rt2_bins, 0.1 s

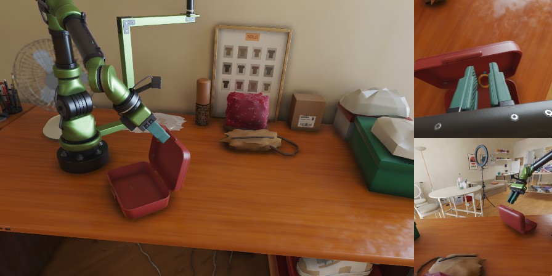R 328 109 207, 16 59 -79, 97 -24 2, 21. Camera 909 -287 590, -62 61 -49, 68 73 5

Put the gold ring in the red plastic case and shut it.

0 120 118 113 126 130 133 213
